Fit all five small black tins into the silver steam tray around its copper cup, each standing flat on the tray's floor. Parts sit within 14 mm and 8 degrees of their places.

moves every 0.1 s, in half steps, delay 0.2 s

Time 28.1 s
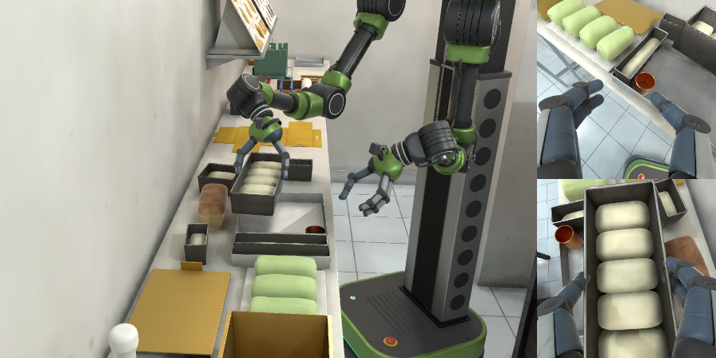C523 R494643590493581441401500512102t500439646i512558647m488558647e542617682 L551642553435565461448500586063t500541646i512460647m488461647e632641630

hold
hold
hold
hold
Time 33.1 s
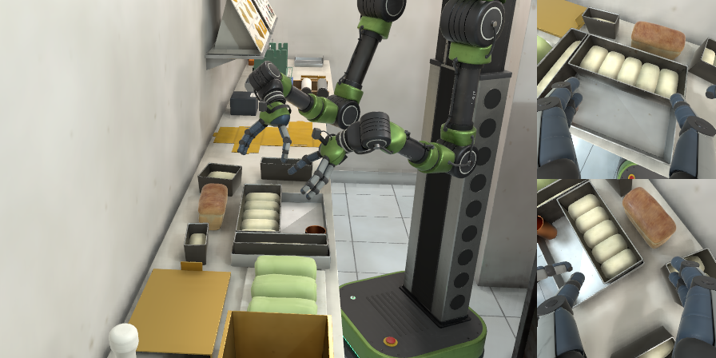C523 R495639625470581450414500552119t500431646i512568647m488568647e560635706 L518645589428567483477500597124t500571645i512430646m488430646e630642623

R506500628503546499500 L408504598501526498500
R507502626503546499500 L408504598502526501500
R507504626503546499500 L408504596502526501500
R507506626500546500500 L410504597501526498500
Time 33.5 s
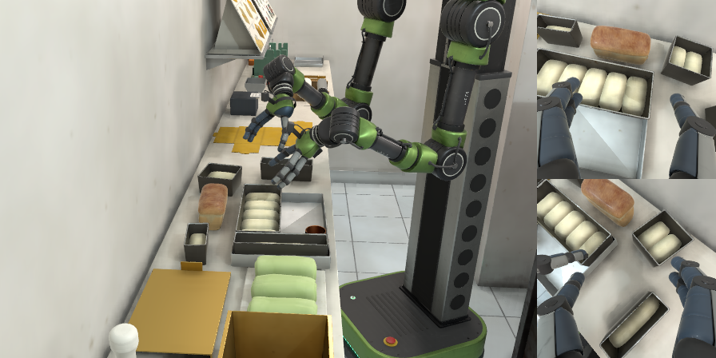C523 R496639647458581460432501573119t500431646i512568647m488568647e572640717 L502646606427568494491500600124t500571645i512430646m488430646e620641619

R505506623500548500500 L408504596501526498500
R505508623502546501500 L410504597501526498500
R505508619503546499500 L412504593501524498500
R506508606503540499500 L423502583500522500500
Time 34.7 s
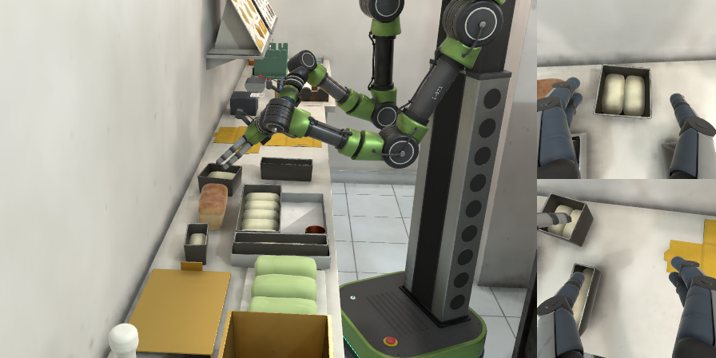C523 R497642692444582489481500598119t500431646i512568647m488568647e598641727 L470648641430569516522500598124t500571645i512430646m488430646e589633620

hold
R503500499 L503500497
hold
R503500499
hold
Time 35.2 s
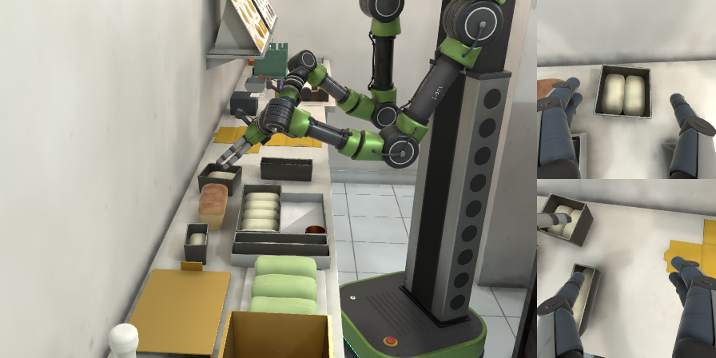C523 R497642692444582489481500598119t500431646i512568647m488568647e598641727 L470648641430569516522500598124t500571645i512430646m488430646e589633620

hold
L488522502
L474544505
L467564506
L471568508
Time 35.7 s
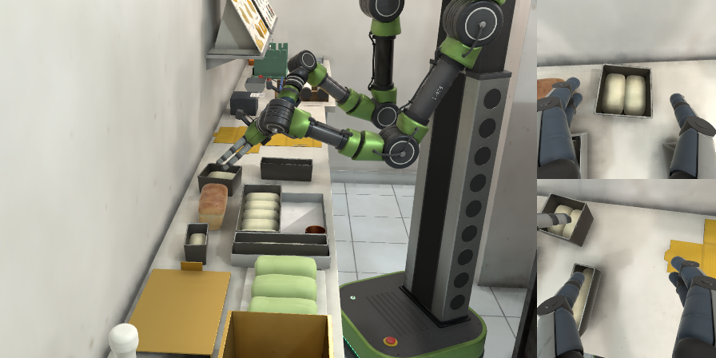C523 R497642691444582489481500598119t500431646i512568647m488568647e598641727 L469650641430569516522500598124t500571645i512430646m488430646e588632620

L481562505
R503498499 L488548504
L496528500
L500512500
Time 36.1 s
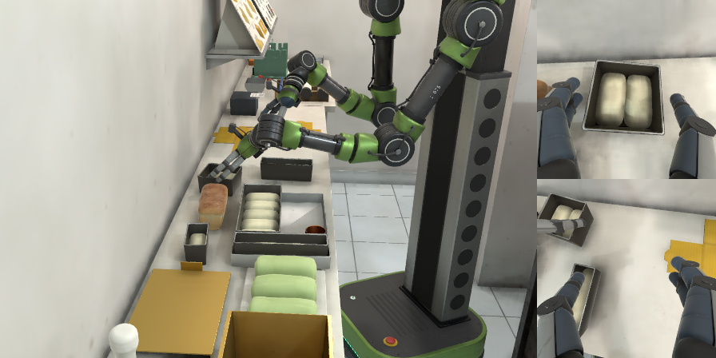C523 R497642691444582489481500598119t500431646i512568647m488568647e598641727 L464660642430570516522500598124t500571645i512430646m488430646e586631620

hold
hold
hold
Lt500496500i500505500m500505500
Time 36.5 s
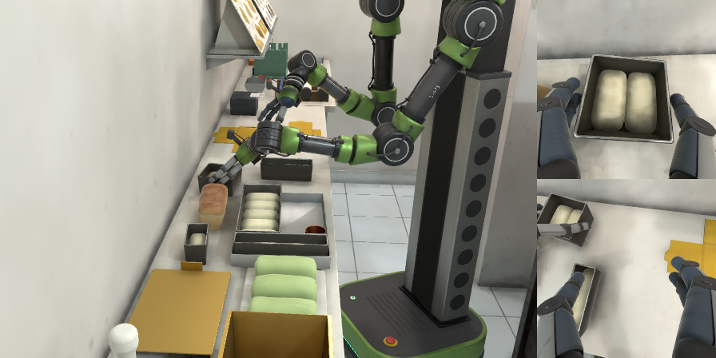C523 R497642691444582489481500598119t500431646i512568647m488568647e598641727 L464664642430569516522500598124t500571645i512430646m488430646e585631621

Lt500495500
Lt500495500i500505500m500505500
Lt500495500i500505500m500505500
Lt500495500i500505500m500505500
Lt500501500i500505500m500505500
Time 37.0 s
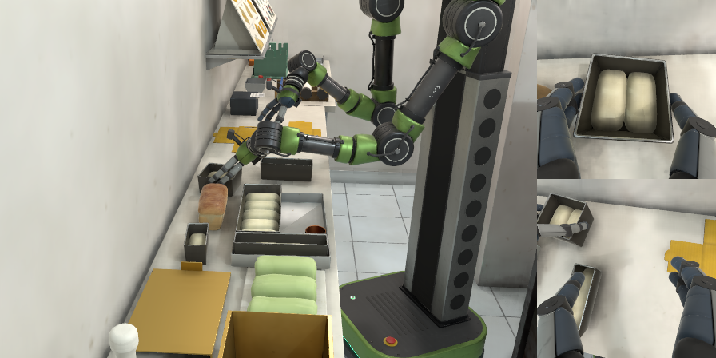C523 R497642691444582489481500598119t500431646i512568647m488568647e598641727 L464664642430569516522500598113t500566646i512435647m488436647e585631621

Lt500502500i500505500m500505500
Lt500495501i500503501m500503501
Lt500480502i500510502m500510502
Lt500468502i500519502m500518502
Lt500468500i500524501m500524501
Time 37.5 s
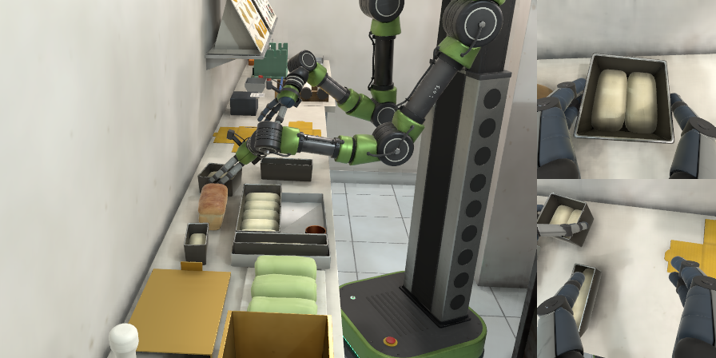C523 R497642691444582489481500598119t500431646i512568647m488568647e598641727 L464664642430569516522500598108t500566645i512440647m488441647e585631620

Li500527501m500527501
hold
hold
L503472499
L505442498500500500500
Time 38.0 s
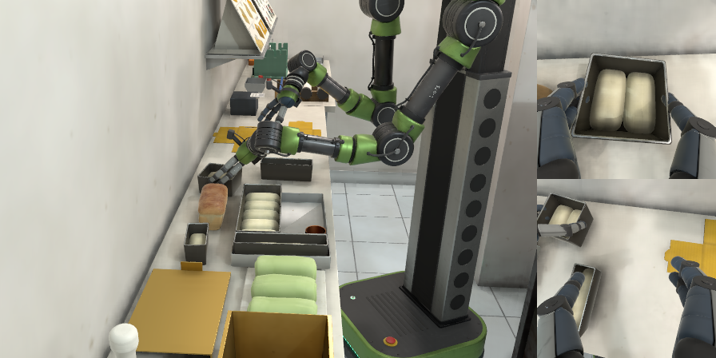C523 R497642691444582489481500598119t500431646i512568647m488568647e598641727 L464664642430569516522500598102t500559646i512439647m488440647e585631621

L511404494
L525384487
L546382473500496500500
L566394460500494500500
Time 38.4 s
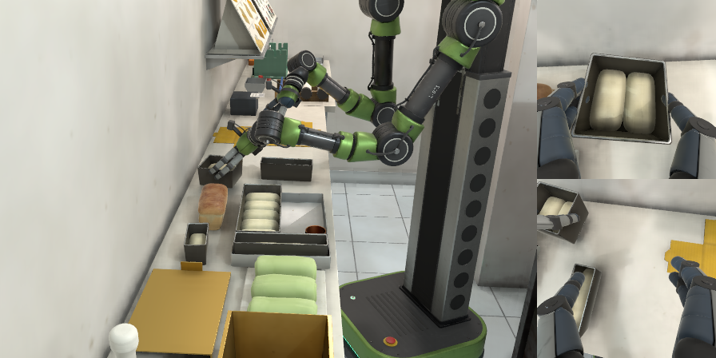C523 R497642691444582489481500598119t500431646i512568647m488568647e598641727 L465652641430570516522500598102t500559646i512439647m488440647e585631620

L587418447500492500500
L601438438499492502500
L612460433500490500500
L615472431500490500500
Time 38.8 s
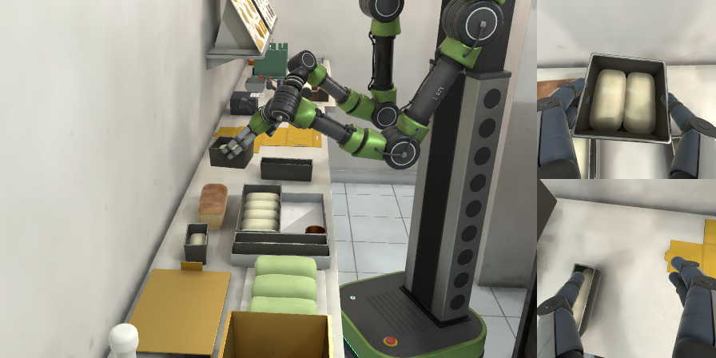C523 R497642691444582489481500598119t500431646i512568647m488568647e598641727 L476638634429570513519500598102t500559646i512439647m488440647e589633619

L618486429500490500500
L618496429500490500500
L615510431498488499500
L612522432498488499500
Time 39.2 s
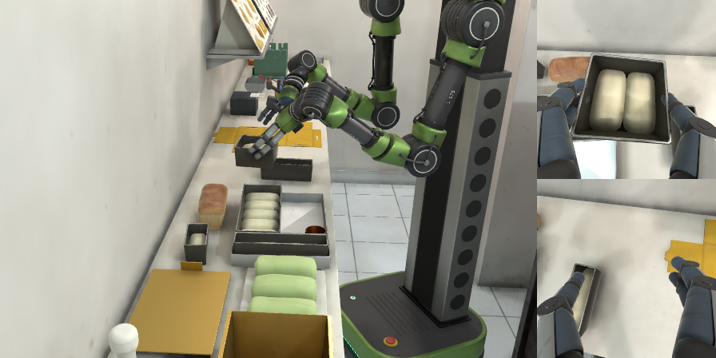C523 R497642691444582489481500598119t500431646i512568647m488568647e598641727 L497634621428569509512500599102t500559646i512439647m488440647e607639617

L609538435498490499500
L603548439500490500500
L590552449500492500500
L573548459500494500500
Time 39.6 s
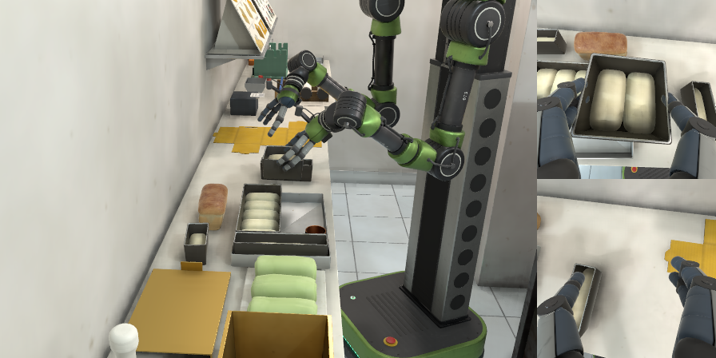C523 R497642691444582489481500598119t500431646i512568647m488568647e598641727 L515639609428569504506501600102t500559646i512439647m488440647e623642620

L546534473
L522516488
hold
hold
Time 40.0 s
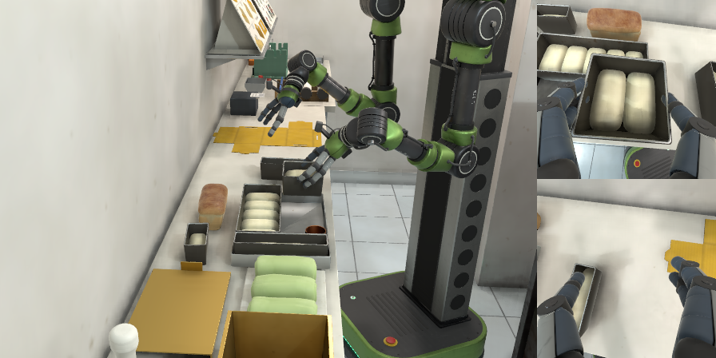C523 R497642691444582489481500598119t500431646i512568647m488568647e598641727 L524646603428569502504500600102t500559646i512439647m488440647e632642625

hold
hold
L503500503500496500500
L503506503
L503514503500496500500
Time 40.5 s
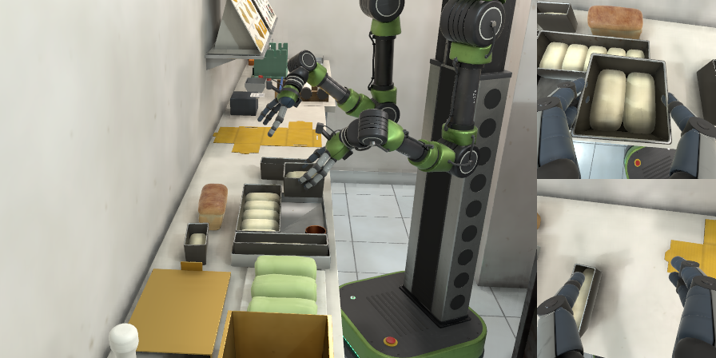C523 R497642691444582489481500598119t500431646i512568647m488568647e598641727 L524646603428570502503501600102t500559646i512439647m488440647e632642625

L501522503
L502532501
L502542501
L504552500
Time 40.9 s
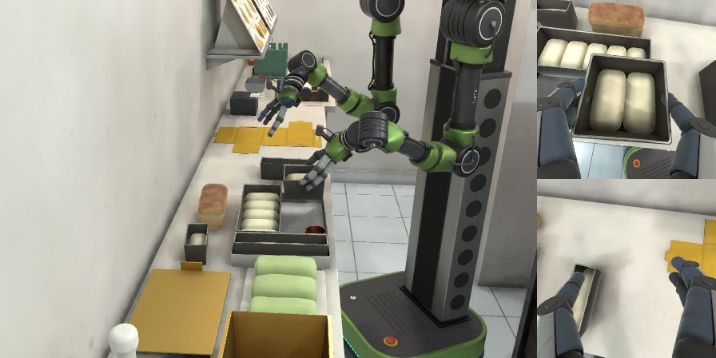C523 R497642691444582489481500598119t500431646i512568647m488568647e598641727 L524649603428570501501501600102t500559646i512439647m488440647e634642626

L504558502
L504554502
L504544502
L502526501
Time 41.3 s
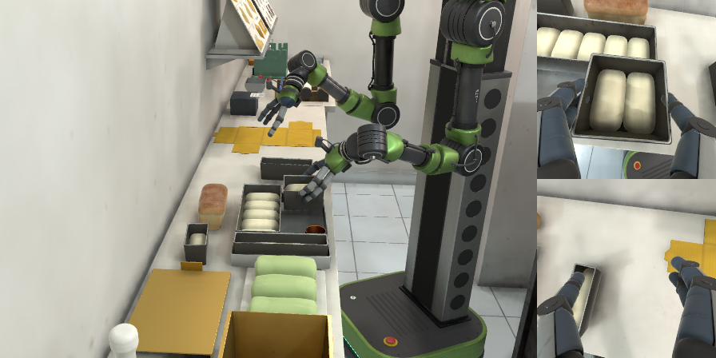C523 R497642691444582489481500598119t500431646i512568647m488568647e598641727 L524657603428570501501500600102t500559646i512439647m488440647e636641627

hold
hold
hold
L502500501t500486501i500514501m500514501
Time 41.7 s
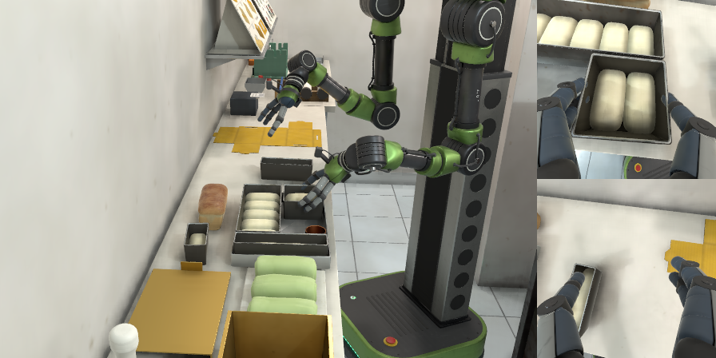C523 R497642691444582489481500598119t500431646i512568647m488568647e598641727 L524663603428570501501500600102t500559645i512439647m488440647e637641628

Lt500501500i500500501m500500501
Lt500501500i500498500m500498500
Lt500502500i500497500m500497500
Lt500503500i500497500m500497500
Lt500508500i500494500m500494500
Lt500508500i500496500m500494500
Lt500505500i500499500
